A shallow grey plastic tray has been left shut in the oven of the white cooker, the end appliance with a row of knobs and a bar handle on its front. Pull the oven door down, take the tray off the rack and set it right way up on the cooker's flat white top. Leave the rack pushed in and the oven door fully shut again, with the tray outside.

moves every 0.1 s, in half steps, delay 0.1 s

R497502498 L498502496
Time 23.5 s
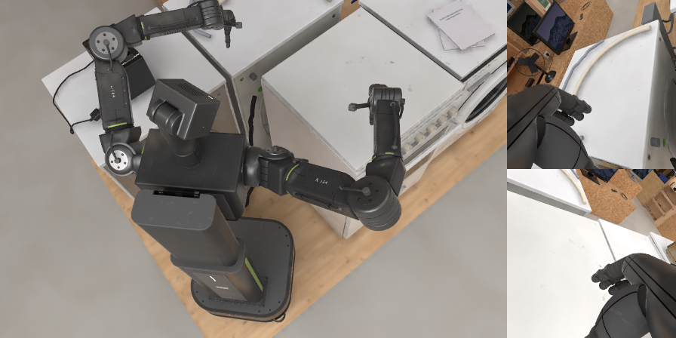C564 R558775423500600500513500599081t513490603i518589604m503590605r489590602l476588586e542726327 L451767498500600499486499401081t513510603i518411604m503410605r489410602l476412586e377719446

R499502502
R503500512500496497500
R510496531498488496500e520494534
R516494556496480495500e536496560
R522496580495472497500e549502587
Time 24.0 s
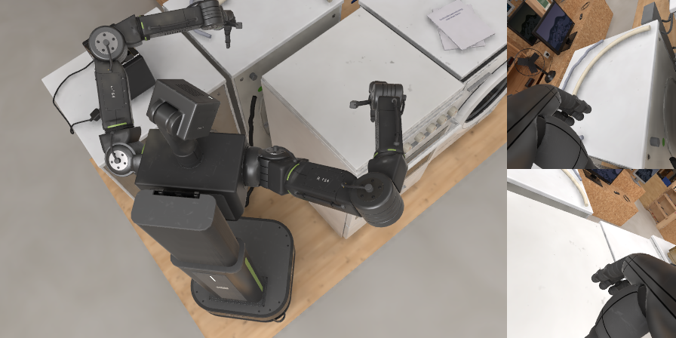C564 R559774426501600499509501600081t513490603i518589604m503590605r489590602l476588586e543726329 L451767497500600499487499401081t513510603i518411604m503410605r489410602l476412586e377719446

R525504599498466499500e557518602
R527516610501464506500e561538615
R531534611506466512500e561562617
R542556599508470520500e555586608
R557578575513478527500e546606590
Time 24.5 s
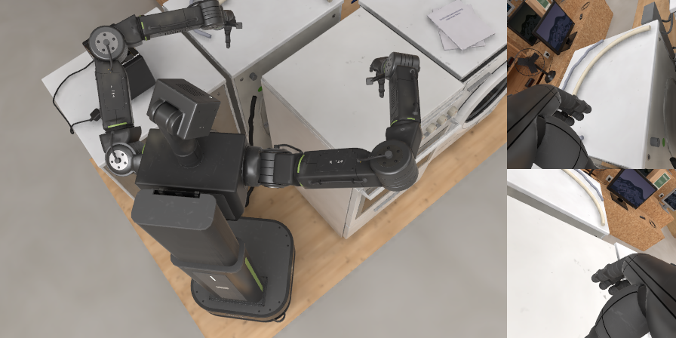C564 R565777449498600498483502599081t513490603i518589604m503590605r489590602l476588586e556732352 L451767498500600499487499401081t513510603i518411604m503410605r489410602l476412586e377719446

R572600544514488532500e534618566
R583616508516498533500e523618541
R589624475516508533500e510612514
R588620450515514528500e503592495
R575604440509516521500e497572488
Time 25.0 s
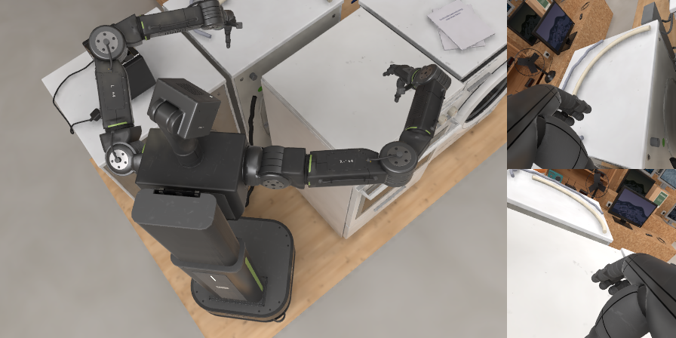C564 R581799455473596507479487597081t513490603i518589604m503590605r489590602l476588586e563759365 L451767498500600499487499401081t513510603i518411604m503410605r489410602l476412586e377719446

R556582442507514515500e498542486
R534552460
R515526479500504503500
hold
R503502500
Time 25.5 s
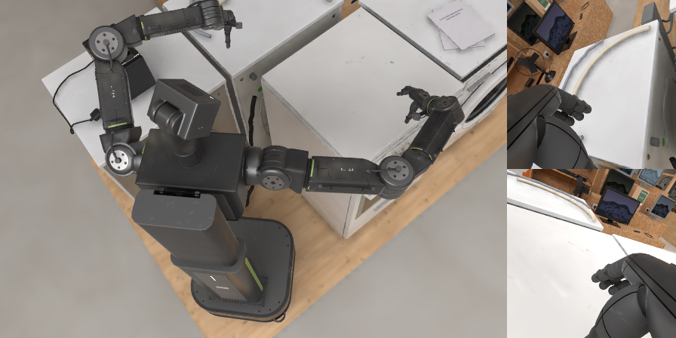C564 R590813445465593513488481598081t513490603i518589604m503590605r489590602l476588586e562772362 L451767498500600499487499401081t513510603i518411604m503410605r489410602l476412586e377719446

hold
hold
R491494491507502497500t500503501i500497501m500497500r500497500l500498501 L493490490497502493500
R486484478513506495500t500509501i500491501m500491500r500491500l500494503e486542448 L491480481493504485500
R480470459524510490500t500512501i500488501m500488500r500488500l500492504e474566420 L482462470489506477500
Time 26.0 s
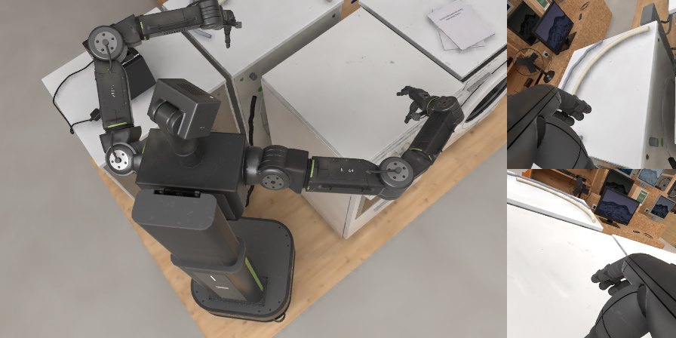C564 R590812445466593515488480597081t513491604i518587605m503588605r490588602l476586587e562773361 L451766497502600498486499401081t513510603i518411604m503410605r489410602l476412586e376719446

R477456442531516488500t500512500i500489500m500488500r500488500e460578408 L476444458485508470500
R474450433538518485500t500511500i500490500m500488500r500488500l501494503e448582404 L465428453487510463500
R472448429539520484500t500511500i500489500m500488500r500488500l501490502 L456416449487512459500
R470448429540518485500t500507500i500498500m500499500r500495500l500491501 L445410446490514459500
R467448430540518485500t501524496i500489499m500495499r500496500l500492500 L436406445493514458500
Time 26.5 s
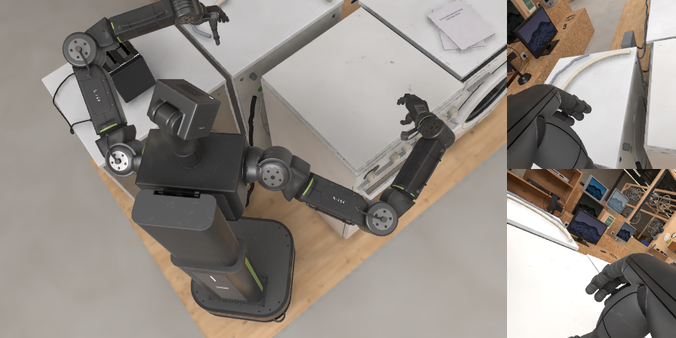C564 R585802434479589541497457590046t513510605i518568606m503568605r490568602l477572592e552792341 L446751488526596488478494403081t513510603i518411604m503410605r489410602l476412586e360720442

R466450431540516485500t500502500i500496500m500496500r500497500l500499499 L429406444498512462500e406508452
R464452433540516485500t501510498i500492499m500494499l500498499 L424408445501512464500e412508447
R466454434540516485500t500492501i500501500m500498500l500498500 L419414442504510466500
R468454435540518485500i500502500 L414418441508510469500
R467454437540518485500 L411424439509508470500
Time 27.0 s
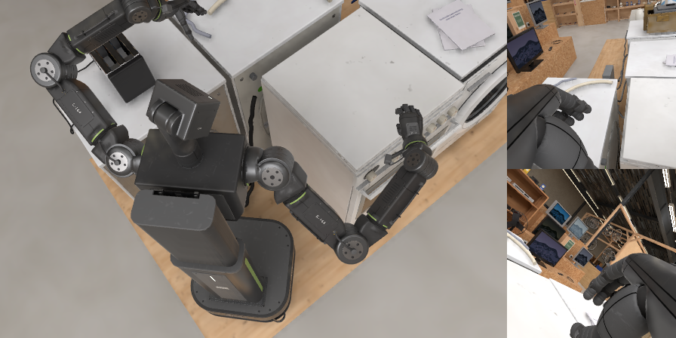C564 R579790419497574567501433574031t513519604i518562605m503564605r490565602l477567592e534807329 L431731476550585485469502405081t513510603i518411604m503410605r489410602l476412586e338724432

R468456438540516485500 L409428435513506472500
R469458441542516486500e436544501 L407436431515504476500
R471458440542516486500e440542509 L406442425518504478500
R473458441542516486500e443540518 L405448420521502481500
R475460443540516485500 L406454415522502484500
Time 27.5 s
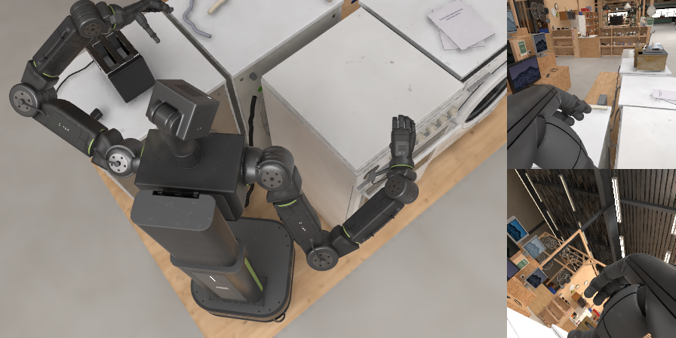C564 R573779406516550585501414550037t513515604i518564605m503564605r490565602l477566592e516821328 L412715461565575492467519408081t513510603i518411604m503410605r489410602l476412586e320734418

R475462445540518485500 L408462409524498487500
R477464447540518485500 L411472404525496489500
R478464448542518486500 L416480398527494493500
R482464450542518486500 L421488394530492497500
R483466451542518486500 L428498387532488500500
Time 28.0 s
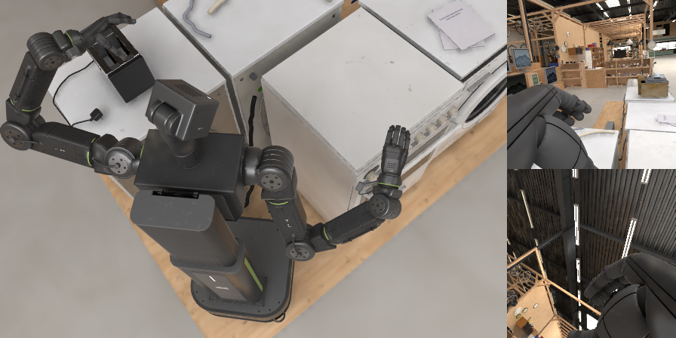C564 R568769394533520592495403523037t513515604i518564605m503564605r490565602l477566592e501831337 L392707442572569509473540412081t513510603i518411604m503410605r489410602l476412586e309747401

R485466452542518483500 L438508384533484506500
R487472456538516485500 L451516393530482509500
R491476464532514486500 L467520412525482510500
R493480473527510490500 L480522429519484511500
R493482475524510490500e517500517 L485524438516486512500e499488487
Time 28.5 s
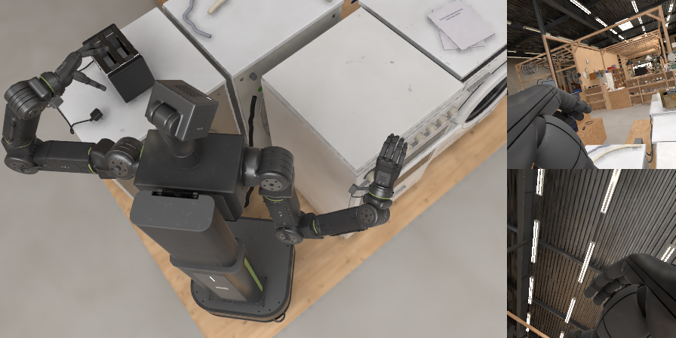C564 R565761384546491588485401498037t513515604i518564605m503564605r490565602l477566592e494836352 L380709420567567533482558421081t513510603i518411604m503410605r489410602l476412586e305760388

R495484477523510492500e513502524 L490526446513486512500e499482470
R494486474523510492500e516498512 L492526453512486514500e499478460
R497490480516508494500e518500520 L497520466509490511500e501474481
L498514482
R501502498 L498512496
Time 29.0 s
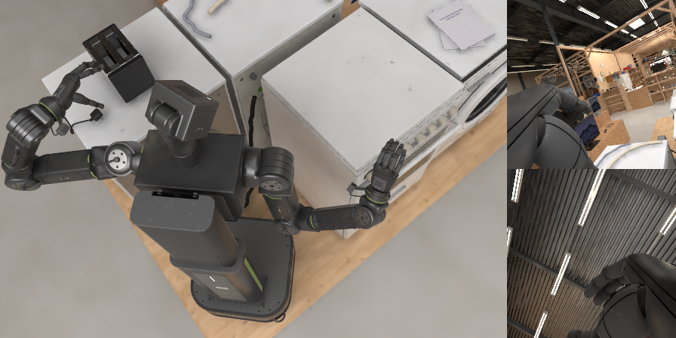C564 R564756379551476582479403484037t513515604i518564605m503564605r490565602l477566592e492838360 L379712410557568546484564425081t513510603i518411604m503410605r489410602l476412586e305763376

hold
hold
hold
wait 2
R503506500
R504508498
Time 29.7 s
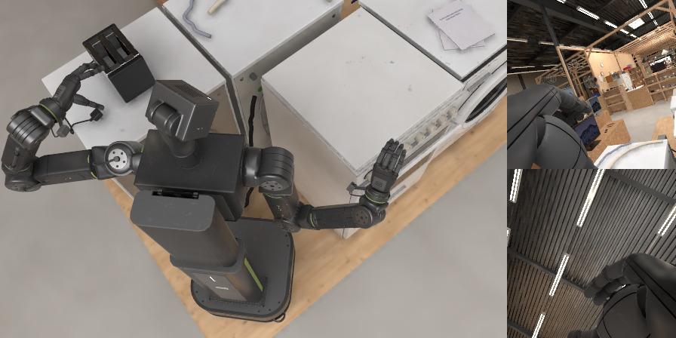C564 R564756379551475582479404484037t513515604i518564605m503564605r490565602l477566592e493838362 L379712409557568546484564425081t513510603i518411604m503410605r489410602l476412586e305763375

R504508498
hold
R503506500
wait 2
R503506500 L496512502
R503512500e519504484 L496518502e499480543
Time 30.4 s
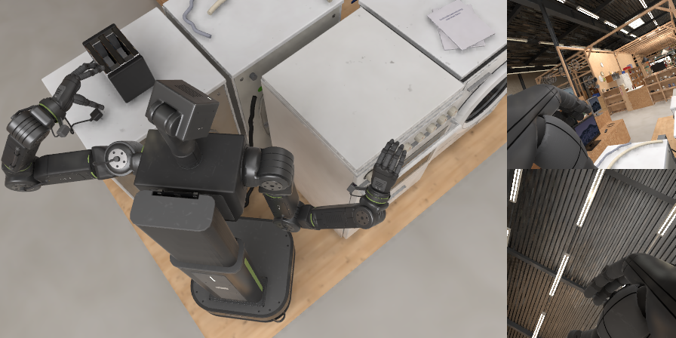C564 R564757379551475582479404484037t513515604i518564605m503564605r490565602l477566592e493838362 L379712410557568546484564425081t513510603i518411604m503410605r489410602l476412586e305763375

R503524500e520516482 L496528502e497490545
R503536500e520528482 L498540503e496500546
R501546498e520538482 L498552503e497512542
R501556498e516544484 L496562502e498524533
R501566498e513548489 L496572502e498536520
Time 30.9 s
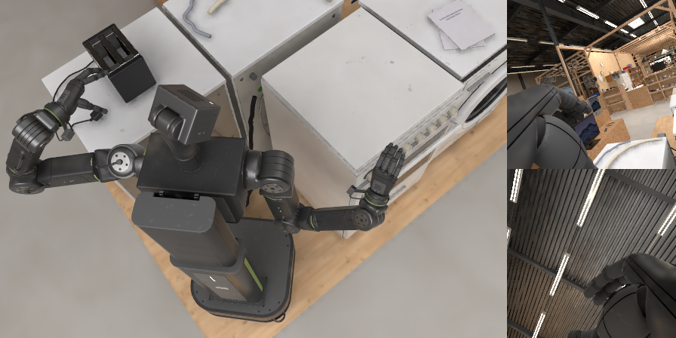C564 R564762379551475582479404484037t513515604i518564605m503564605r490565602l477566592e493843363 L379718410557568546484564425081t513510603i518411604m503410605r489410602l476412586e306768375

R503564500e514548488 L496570502e498536520
R503560500e518548486 L496564502e497528528
R503556500e520548482 L496560502e496522536
R503556500e520550482 L496560502e495522541
R503556500e520550482 L496562502e495522541
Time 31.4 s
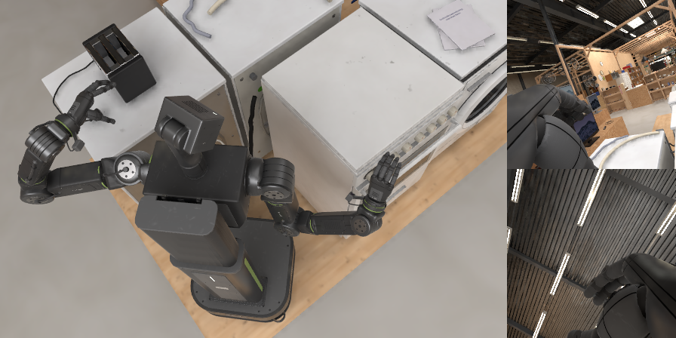C564 R564775379551475582479404484037t513515604i518564605m503564605r490565602l477566592e492854363 L379731410557568546484564425081t513510603i518411604m503410605r489410602l476412586e306781372

R503556500e517550483 L497562500e496524536
R501554498e518548481 L497560500e495520538
R501556498e517548483 L497560500e494522535
R501554498e519548484 L496558502e495520538
R503554500e520548482 L498558503e495518541
